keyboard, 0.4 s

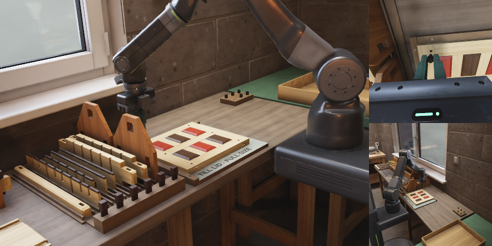R -164 474 1247, 0 100 0, 70 0 71, 11. Base. Camera 1359, -2 35 94, 100 6 0

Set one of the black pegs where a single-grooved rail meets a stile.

> d1 w2 x11
